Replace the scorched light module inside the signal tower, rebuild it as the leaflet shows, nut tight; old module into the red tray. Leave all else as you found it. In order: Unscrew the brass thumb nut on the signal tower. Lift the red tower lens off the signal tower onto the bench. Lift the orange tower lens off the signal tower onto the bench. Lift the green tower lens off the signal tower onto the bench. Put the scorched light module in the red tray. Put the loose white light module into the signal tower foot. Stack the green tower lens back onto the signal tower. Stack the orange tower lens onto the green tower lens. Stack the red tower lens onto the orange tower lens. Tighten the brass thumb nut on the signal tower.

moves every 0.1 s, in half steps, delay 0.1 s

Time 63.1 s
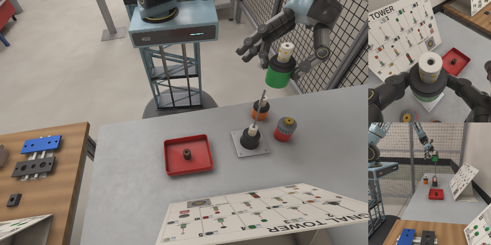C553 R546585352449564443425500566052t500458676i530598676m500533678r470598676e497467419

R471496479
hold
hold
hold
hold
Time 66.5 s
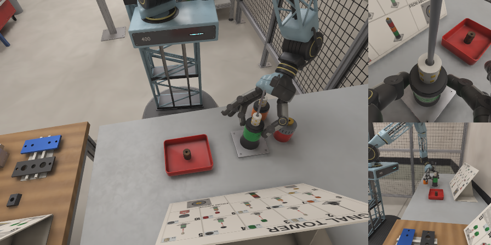C553 R540639349449564443425500566056t500456676i530598676m500536678r470598676e516494393

R537440562t500491500i500514492m500512500r500514492
R551466589t500489500i500520487m500514500r500517490
R558494610t500488500i500519487m500514500r500516490e548506531
R558522614t500488500i500513491m500512500r500512491e561528521
R553530603t500488500i500509493m500512500r500509493e564534518
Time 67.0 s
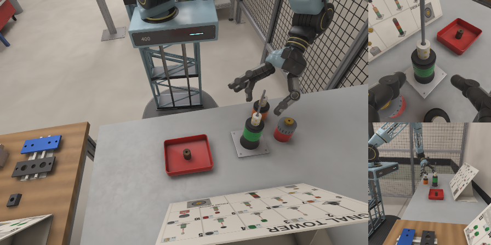C553 R550630366450564442425500566079t500446676i530615665m500548678r470613667e520490401

R541528579t500487500i500506495m500512500r500507494
R528522555r500506495
R512512526t500495500
R503504509t500499500
Rt500501500r500501499
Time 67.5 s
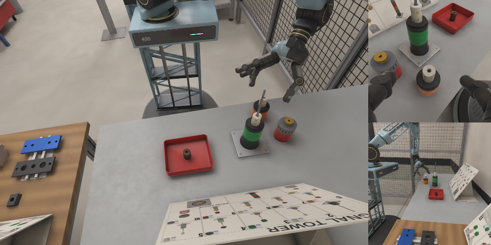C553 R560636384449564442425500566108t500432676i530624657m500563679r470624658e532496404

Rt500501500
Rt500501500
R497510495t500505500m500498500
R493530491t500508500m500494500
R488556486t500511500m500491500
R483578481t500510500m500489500
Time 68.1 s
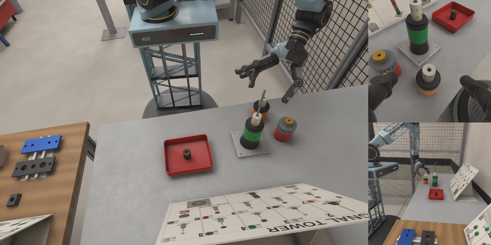C553 R559638384449564443425500566103t500436676i530624657m500562678r470623658e533498403

R481580479m500489500
R484566483t500505500m500489500
R489540490t500505500m500489500e507530481
Rt500506500m500488500
R498504498t500508500m500488500
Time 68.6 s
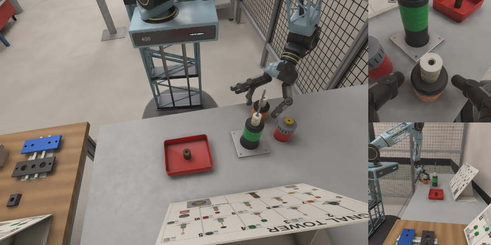C553 R556655379449564443425500566077t500446676i530624657m500546678r470623658e539510398

Rt500510500m500495500
Rt500512500m500495500
Rt500512500m500499500
Rt500501500m500494499r500501499
Rt500503499i500498502m500488497r500499501
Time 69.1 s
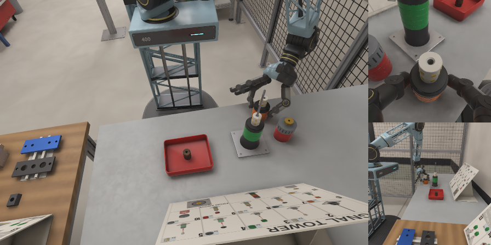C553 R555655379449564443425500566055t500459676i530624657m500537679r470623658e538510397

R500496502t500506498i500494505m500480495r500495504
R500494500t500510498i500490508m500480495r500492507
R500484500t500513497i500491507r500491507
R498472500i500492506r500492506
R498448500i500492505r500492506
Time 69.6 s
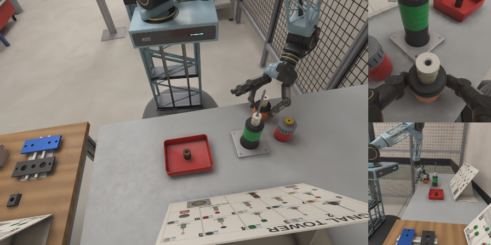C553 R555654379449564443425500566052t500457676i530616664m500532678r470616665e538509397

R497422495i500492505r500493505
R496394489i500492505m500482495
R492376485i500492505r500499501e428410532
R489366480i500492505e420408536
R488362474e417410542
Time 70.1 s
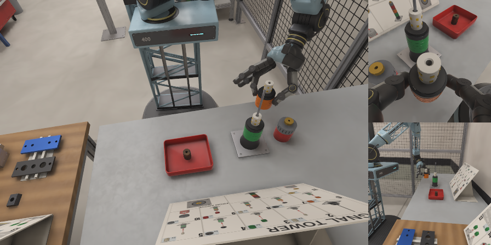C553 R555633378450564443425500566052t500458676i530605672m500533678r470607671e526492403

R485364467
R482368461
R474376445
R468384432
R463408424
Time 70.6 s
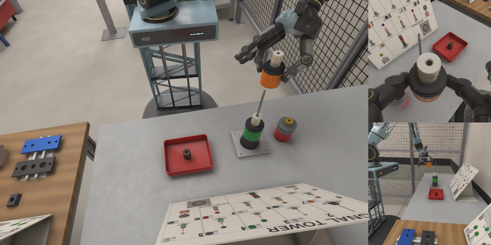C553 R550599368450565443425500566052t500458676i530599675m500533678r470607671e505471416

R462436419
R466464428
R474484445
R485494467
hold
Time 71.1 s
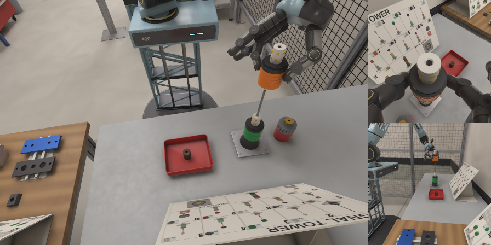C553 R541584351449565443425499566052t500458676i530599675m500533678r470607671e493465420

R498500498
hold
hold
R496518499
R494538499
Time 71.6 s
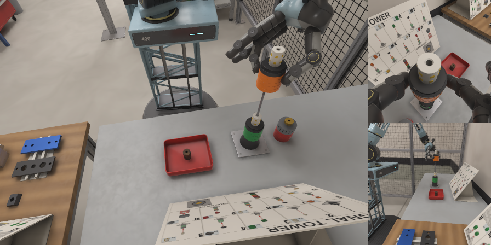C553 R540584349449564443425500566052t500458676i530599675m500533678r470607671e493465419

R494560499
R498570500
R498562500e520530461
R500548500
R500536500
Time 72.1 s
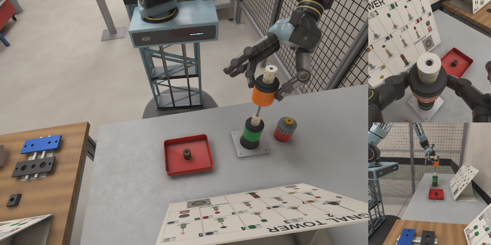C553 R540598349449564443425500566052t500458676i530599675m500533678r470607671e498471412

R500534502
R500536500
R500540500
R500554502
R500570502
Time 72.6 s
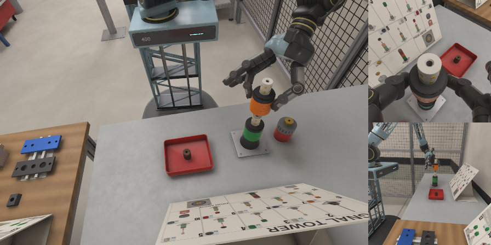C553 R540608349449564443425500566052t500458676i530599675m500533678r470607671e501476406

R498576500
R498570500
R500552502
R500534502
R500514500
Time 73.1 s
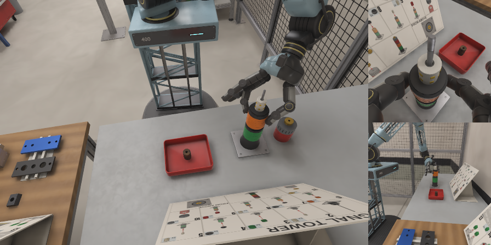C553 R540625349449564443425500567052t500458676i530599675m500533678r470607671e509486398

hold
hold
hold
Rt500506499m500491498r500501500
R500498500t500499500m500499500
